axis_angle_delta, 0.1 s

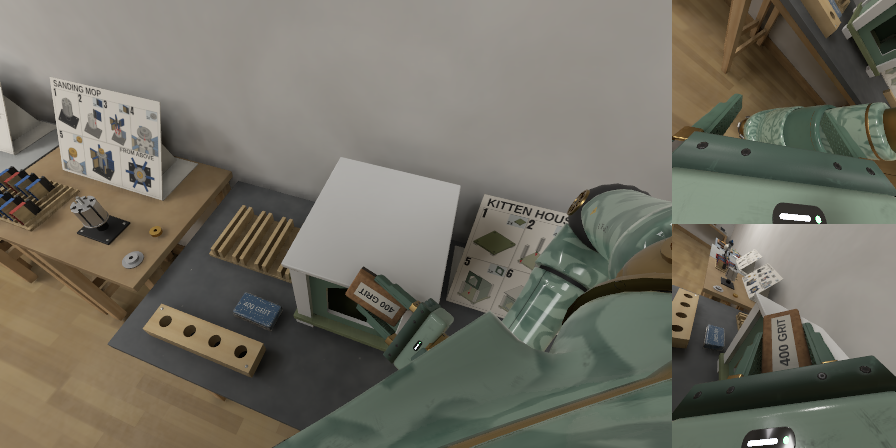R 274 -223 1103, 98 21 -2, 15 -63 76, 51. L 110 351 887, 54 -58 -62, -41 -82 41, 110. Base. Head -30 51. Camera 80 -37 1618, 55 -31 -78, -50 -87 0

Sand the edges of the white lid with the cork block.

right position: -4.2 -3.7 -0.1; rotation: 0.07 -0.99 0.14 0.3; gripper: 4.1
left position: 0.0 0.0 0.0; rotation: 0.88 0.47 0.02 0.1
base: 0.0 0.0 0.0
